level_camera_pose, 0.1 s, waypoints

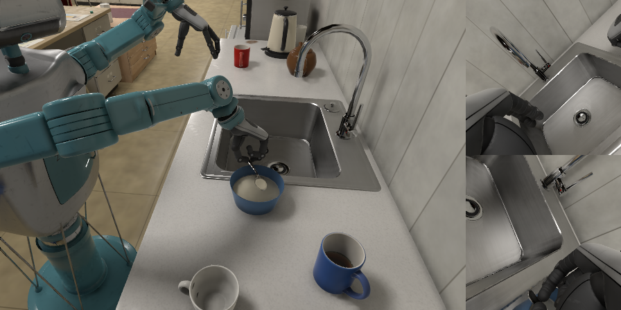R 61 491 596, 1 97 -22, 96 5 27, 0, tips 18 35 107, 20 53 108, 6 38 69. L -104 311 907, 0 100 0, -100 0 8, 96, tips 15 12 123, 21 -106 124, 4 -106 125. Camera 560, 2 61 79, 100 -3 0
R515623399501597478596505527000t500500500i500500500m500500500 L474578477500600500400500508096t500500500i500500500m500500500

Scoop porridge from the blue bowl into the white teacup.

R515623399501597477596505527000t500504498i500497498
